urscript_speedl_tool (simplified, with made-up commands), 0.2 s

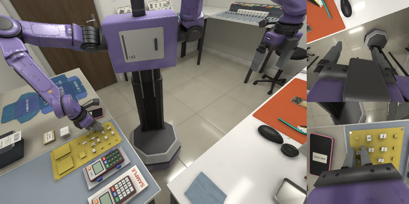R -306 539 432, 26 94 23, 67 0 -74, 20. L 425 302 507, 0 100 0, -99 0 -11, 94. Base. Camera 559, -5 67 74, 100 7 0

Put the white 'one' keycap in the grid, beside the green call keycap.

right: speedl(in_tool([0.000, 0.000, -0.002, 0.00, 0.00, 0.00]), a=5)
right: rq_move(228)
left: speedl(in_tool([0.000, 0.000, 0.000, 0.00, 0.00, 0.00]), a=5)
left: rq_move(0)
set_base([0.000, 0.000, 0.00])
